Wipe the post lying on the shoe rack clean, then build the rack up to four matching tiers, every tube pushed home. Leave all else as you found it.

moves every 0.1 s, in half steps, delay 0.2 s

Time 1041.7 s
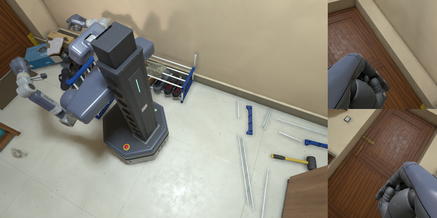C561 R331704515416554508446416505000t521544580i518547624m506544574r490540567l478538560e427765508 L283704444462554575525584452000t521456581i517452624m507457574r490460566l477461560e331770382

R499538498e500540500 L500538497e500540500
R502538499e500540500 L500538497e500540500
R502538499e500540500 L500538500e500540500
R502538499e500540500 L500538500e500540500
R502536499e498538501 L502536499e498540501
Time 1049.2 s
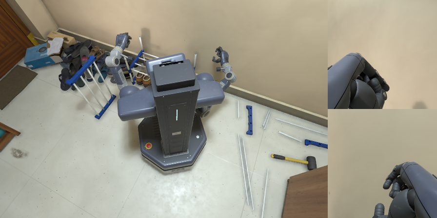C561 R579767507448544574533431564016t517524606i517567607m506544574r490540566l479539559e552811414 L428726511527554580483584448000t521456581i517452624m507457574r490460566l477461560e416793435

R567574472476520511500i500501500
R564574472474520509500l500500501
R562576473473518511500
R563576474473520511500t500500499
R563576474473520508500
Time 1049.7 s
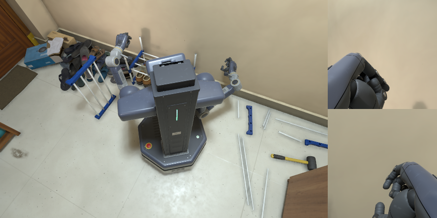C561 R598788500455554571552451570015t517526607i517568607m506544575r490540566l479539560e550811412 L428726511527554580483584448000t521456581i517452624m507457574r490460566l477461560e416793435

R562576473473520508500e514498495
R562576473474520509500
R563576474474520509500
R563576474474520509500
R565576473474520509500
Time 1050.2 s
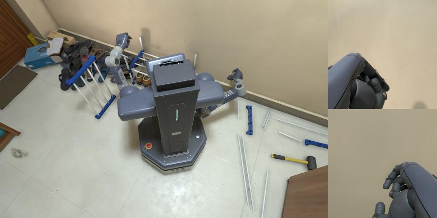C561 R616810492462567564569474568015t517526606i517568607m506544575r490540566l478539560e552811412 L428726511527554580483584448000t521456581i517452624m507457574r490460566l477461560e416793435

R563576474472520509500
R561576474473520508500
R552572473474522505500
R541568471474524502500
R528564471474524499500
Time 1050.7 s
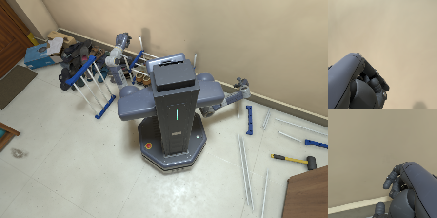C561 R633832485466578552582497557015t517526606i517568607m506544575r490540566l478539560e560809413 L428726511527554580483584448000t521456581i517452624m507457574r490460566l477461560e416793435

R517562470475526497500
R510558467475528494500
R509558468477528493500
R509558468475526494500
R509560468474526492500
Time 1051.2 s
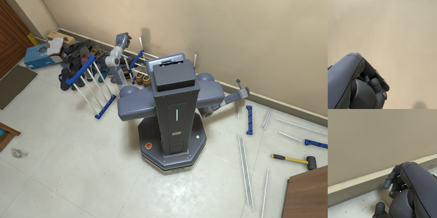C561 R640850476479590539594507535015t517526606i517568607m506544575r490540566l478539560e557810414 L428726511527554580483584448000t521456581i517452624m507457574r490460566l477461560e416793435

R510558470474526492500
R509560468475526494500
R510560467475528494500
R509560468475528494500
R511556472475526494500
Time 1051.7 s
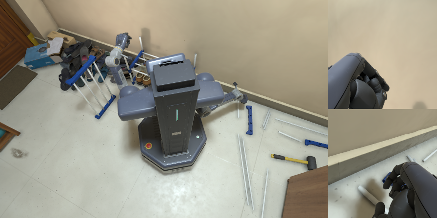C561 R643868466492598520599506509015t517526606i517568607m506544575r490540566l478539560e554811414 L428726511527554580483584448000t521456581i517452624m507457574r490460566l477461560e416793435

R509552473478524494500e524496509
R509540478484518495500
R506524485489512496500
R501510494494506499500
R500502497
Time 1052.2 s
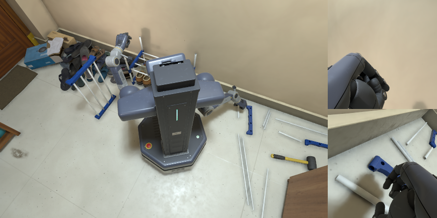C561 R646881459500600502599501487015t517526606i517568607m506544575r490540566l478539560e558810416 L428726511527554580483584448000t521456581i517452624m507457574r490460566l477461560e416793435

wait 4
R500498500
hold
R500498500
hold
hold
R504510502
R507526502499502498500
R507540502
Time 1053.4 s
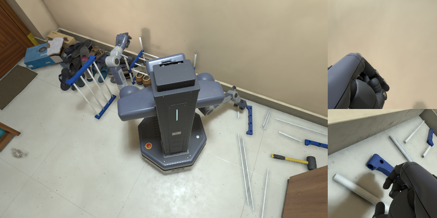C561 R646882458500600500599500486015t517526606i517568607m506544575r490540566l478539560e559809417 L428726511527554580483584448000t521456581i517452624m507457574r490460566l477461560e416793435

R508548504
R507548502502502499500
R503540500
R502528499
R500516500
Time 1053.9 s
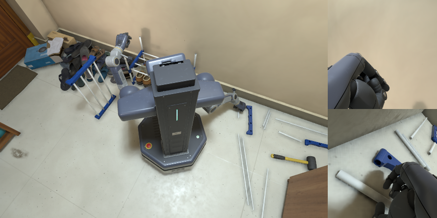C561 R648893459500600500599500484015t517526606i517568607m506544575r490540566l478539560e565807421 L428726511527554580483584448000t521456581i517452624m507457574r490460566l477461560e416793435

R500506500
R498504501
Ri500501501
Rt501499501
Rt501504501i500496501
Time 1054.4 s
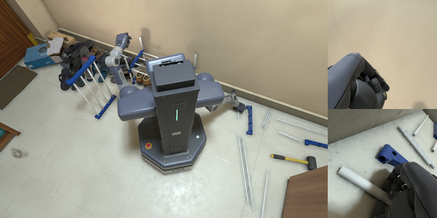C561 R649897459501600500599499484015t516526606i517568607m506544575r490540566l478539560e568806423 L427726511527554580483584448000t521456581i517452624m507457574r490460566l477461560e416793435

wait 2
Rt501504500i501495500
hold
Rt501500500i501495500
Rt501498500i500496500
Ri500496501
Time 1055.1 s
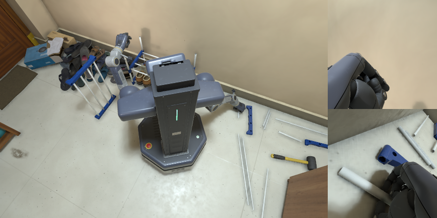C561 R649897459501600500599499484010t516528606i518563607m506544575r490540566l478539560e568806423 L427726511527554580483584448000t521456581i517452624m507457574r490460566l477461560e416793435

Ri500496501
Ri500496501
Ri500495500
hold
Ri501495500
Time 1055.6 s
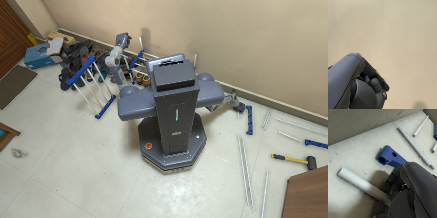C561 R649897459501600501599499484010t517527606i518559608m506544575r490540566l478539560e568806423 L428726511527554580483584448000t521456581i517452624m507457574r490460566l477461560e416793435

Ri501495500
hold
Ri500499500
Rt500508497i501494496m500500498r500501499l501500498
Rt501516494i502487491m500500497r500500497l501500497
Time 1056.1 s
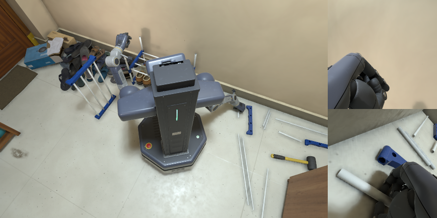C561 R649897459501600500599499484008t517526606i519555608m506544575r490540566l478539560e568806423 L428726511527554580483584448000t521456581i517452624m507457574r490460566l477461560e416793435

Rt502521490i504482487
Rt502517492m500500497r500500497l501500497
Rt502518491i503480487m500500497r500500497
Rt502517491i504480488m500500497l501500498
Rm500500497r500500497l500500498
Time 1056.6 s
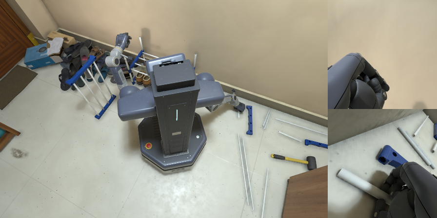C561 R649897459501600501599499484003t518532606i519556607m506544571r490540562l479539556e568806423 L427726511527554580483584448000t521456581i517452624m507457574r490460566l477461560e416793435

hold
Rm500500497r500500497l500500498
R498500497
R498490497498500501500m500500497r499501498l500501498
R496470498
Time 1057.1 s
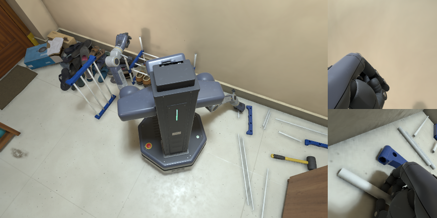C561 R649897459501600501599499484002t518533606i519556608m506544567r491540559l479539553e568806423 L427726511527554580483584448000t521456581i517452624m507457574r490460566l477461560e416793435

R494448502501498502500i505478484m500501498
R484436509505496504500
R469430519509494506500i505479485m500501498r500502499l500501499
R453426528512490509500
R441426535516488511500
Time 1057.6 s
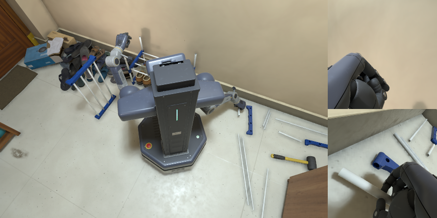C561 R646885461499600502599501486003t518533606i518556609m506545564r490541557l479540552e561809419 L428726511527554580483584448000t521456581i517452624m507457574r490460566l477461560e416793435

R436426538518486511500
R436426541518486511500
R436424541517486512500
R435424540517486512500
R435426540518486511500
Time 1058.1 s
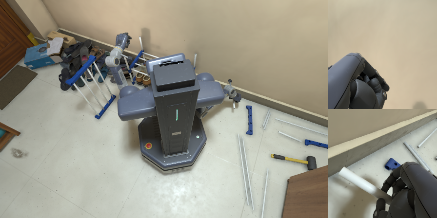C561 R629865471489598517599511498003t518533606i518556609m506545562r490542556l478541551e549811413 L428726511527554580483584448000t521456581i517452624m507457574r490460566l477461560e416793435

R436426541518484511500
R436426541518484514500
R434426542518486514500
R434426542517486512500
R436426541517486512500
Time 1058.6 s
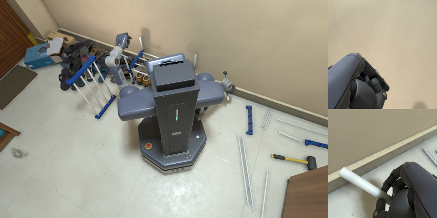C561 R611844482476592530597521515003t518533606i518556609m506545562r490542556l478541551e543811410 L428726511527554580483584448000t521456581i517452624m507457574r490460566l477461560e416793435

R437426540520486513500
R436426541520486513500
R436426541517486512500
R436428541517486512500
R437428540518486511500
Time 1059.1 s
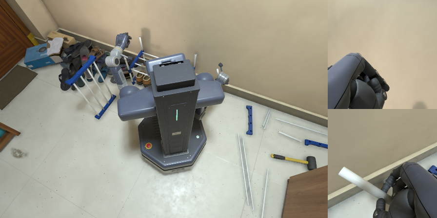C561 R593824494462583541591527531003t518533606i518556609m506545562r490542556l478541551e544811410 L428726511527554580483584448000t521456581i517452624m507457574r490460566l477461560e416793435

R437426540518486511500e529498515
R435426537517486512500
R434426532517486512500
R431426528518484511500
R430428518518486511500
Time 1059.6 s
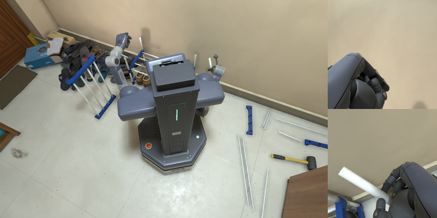C561 R574803505448571548583530547003t518533606i518556609m506545562r490542556l478541551e551811415 L428726511527554580483584448000t521456581i517452624m507457574r490460566l477461560e416793435

R428426512518486511500
R426426511518484511500
R426426508517486512500
R426426508518486514500
R426426508520486513500
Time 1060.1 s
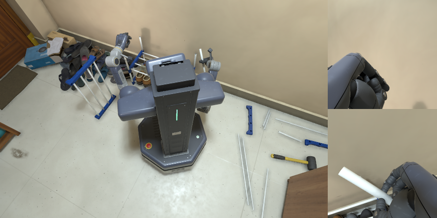C561 R554782510434556550573529563003t518533606i518556609m506545562r490542556l478541551e556810421 L428726511527554580483584448000t521456581i517452624m507457574r490460566l477461560e416793435

R426426508518486511500
R426426508518486511500
R426426508518486511500e517480545
R424428510518486511500t501516490i505478484r500501499l500501500e515478549
R424426510518486511500e507476552
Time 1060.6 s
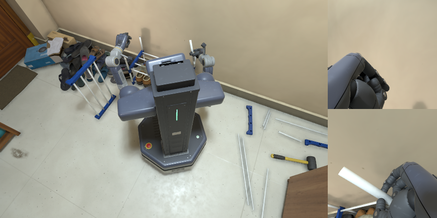C561 R532762512423540549560524576003t518533606i518556609m506545562r490542556l478541551e560806432 L428726511527554580483584448000t521456581i517452624m507457574r490460566l477461560e416793435

R427426510518486511500e501474554
R427426510518486511500
R424428510517486512500
R426426508518486514500
R426426508520486513500
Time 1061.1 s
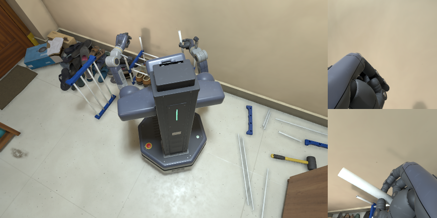C561 R511741515413524543548516587003t517533606i519556609m506545562r490543556l478542551e561799447 L428726511527554580483584448000t521456581i517452624m507457574r490460566l477461560e416793435

R426426508518486511500
R427428510518486511500
R430430510518486511500e477466543
R440440507514490509500e479468536
R458458504510494507500
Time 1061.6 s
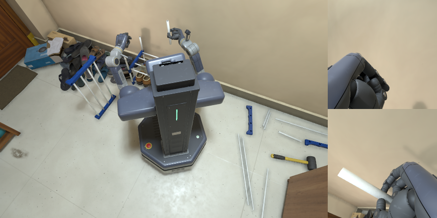C561 R490720518406507533534505594003t517533606i519556609m506545562r490543556l478542551e555790462 L427726511527554580483584448000t521456581i517452624m507457574r490460566l477461560e416793435

R476476501506496505500
R490490500
R499496498
hold
hold
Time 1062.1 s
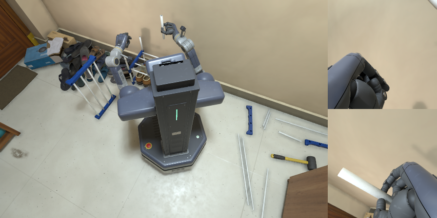C561 R481712519404501529529500596003t517533606i519556609m506545562r490543556l478542551e551784467 L427726511527554580483584448000t521456581i517452624m507457574r490460566l477461560e416793435

hold
hold
R502500499
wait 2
R500498497
hold
B499500500
B494495499
B484486498
B473477497
B464470496
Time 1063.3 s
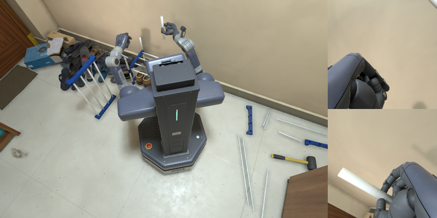C561 R482712518404501529529500596003t517533606i519556609m506545562r490543556l478542551e552784466 L428727511527554579483584448000t521456581i517452624m507457574r490460566l477461560e417793434

B458465495
B455463495
B456464495
B461468496
B468473496
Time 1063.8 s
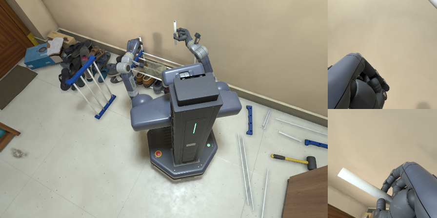C561 R505712501405500531531500595003t517533606i519556609m506545562r490543556l478542551e573784449 L450726495528554579482584449000t521456581i517452624m507457574r490460566l477461560e437793419

B477481497
B488490499
hold
hold
hold
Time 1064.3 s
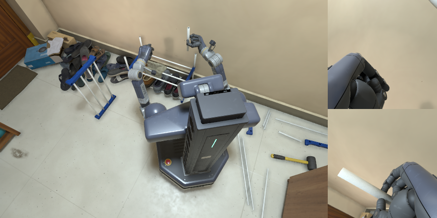C561 R522712488405500532532500595003t517533606i519556609m506545562r490543556l478542551e589784435 L467726482529554579481584449000t521456581i517452624m507457574r490460566l477461560e453793406

hold
hold
hold
R502502499 L502502499
R500514500498496501500 L506514498498500501500
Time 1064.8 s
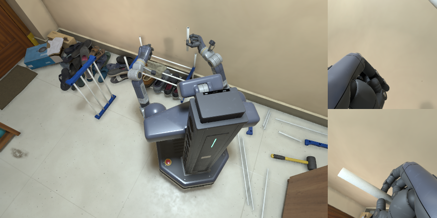C561 R521712488405501532532500595003t517533606i519556609m506545562r490543556l478542551e589784435 L467726483529554579482584449000t521456581i517452624m507457574r490460566l477461560e453793406

R497532500496492501500t501515491i505478483 L512532499494502502500
R498558501492488503500 L519560498491504504500
R497580502489484506500 L526582498488504507500
R497594502486480505500 L530594497484506509500
R495598504486478505500e514546432 L530598497483506508500
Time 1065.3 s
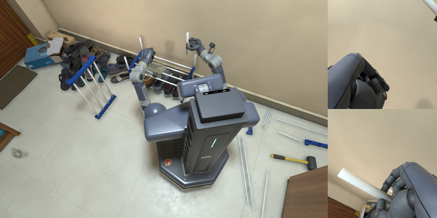C561 R521722489403500525525505597003t517533606i519556609m506545562r490543556l478542551e589790430 L470737482529559575479581445000t521456581i517452624m507457574r490460566l477461560e455797402

R496600505486478505500 L530600497483506508500
R495600504486478505500 L530600497483506508500
R495600504488478504500 L532602499483506508500
R495602504488480504500 L530602500484504509500
R494602502486480505500 L529600498484504509500
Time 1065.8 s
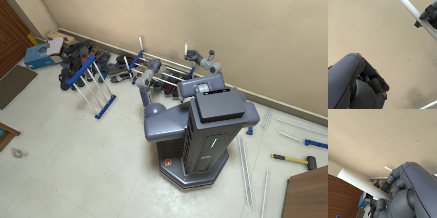C561 R519749489400497505504519598003t517533606i519556609m506545562r490543556l478542551e591802412 L478765481528572563470569435000t521456581i517452624m507457574r490460566l477461560e463806388

R495600504485478504500 L530600497483506508500
R495600504487478502500 L532600499483506508500
R495600504488478504500 L532600499483506508500
R492600503486478505500 L532600499485506506500
R492600503486480505500 L532600499486504508500
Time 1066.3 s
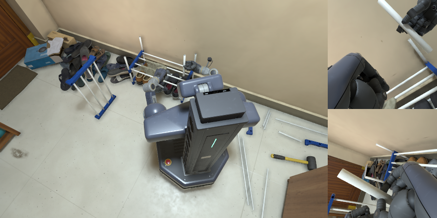C561 R517778489401492485484531594003t517533606i519556609m506545562r490543556l478542551e590806402 L487794481525583550462556426000t521456581i517452624m507457574r490460566l477461560e469810376

R495598504488482504500 L529600498484504509500
R497592502490484503500e504492525 L529600498483506508500
R497580502493488500500 L530596497485506506500
R498566501497494500500 L529588498488504507500
R499546498 L522568499490502507500
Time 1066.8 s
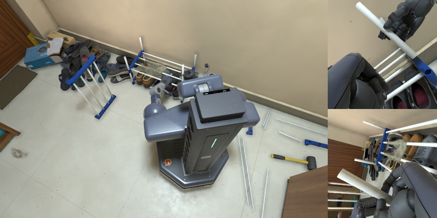C561 R516805490406485470466540585003t517533606i519556609m506545562r490543556l478542551e589806405 L495822480521591535454541421000t521456581i517452624m507457574r490460566l477461560e471811370

R500528500499500498500 L514544499492502503500
R500512500 L506520501
hold
hold
hold
